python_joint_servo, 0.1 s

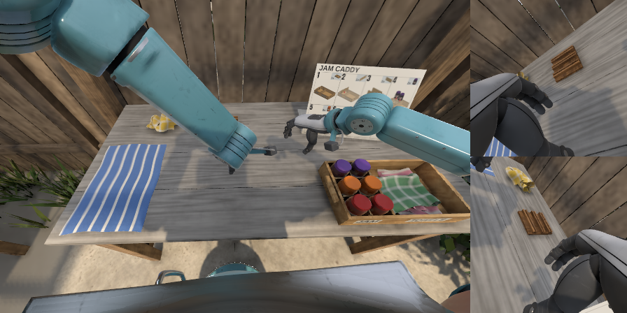R joints 55 63 -58 116 58 -54 22, 489 -241 972, 6 4 -100, 87 49 7, 65, tips 15 7 124, 21 87 125, 4 87 125. L joints 129 -13 -136 109 75 -57 139, 435 -6 972, 2 0 -100, -97 -25 -2, 66, tips 15 -6 124, 21 -87 125, 4 -87 125. Torso joints 346. Base. Camera 129 -7 1394, 60 -5 -80, -8 -100 0
right.servo_j([0.962, 1.101, -1.013, 2.022, 1.016, -0.944, 0.385])
right.gripper.move(0.065)
right.move_thumb(0.015, 0.007, 0.124)
right.move_index(0.021, 0.087, 0.125)
right.move_middle(0.004, 0.087, 0.125)
left.servo_j([2.248, -0.227, -2.369, 1.904, 1.304, -0.989, 2.432])
left.gripper.move(0.066)
left.move_thumb(0.015, -0.006, 0.124)
left.move_index(0.021, -0.087, 0.125)
left.move_middle(0.004, -0.087, 0.125)
torso.move(0.346)
base.move(0.000, 0.000, 0.000)

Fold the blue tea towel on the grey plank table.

right.servo_j([0.963, 1.098, -1.013, 2.024, 1.013, -0.949, 0.388])
right.gripper.move(0.066)
right.move_thumb(0.015, 0.006, 0.124)
left.servo_j([2.250, -0.223, -2.370, 1.909, 1.301, -0.987, 2.434])
base.move(0.008, 0.018, 0.082)
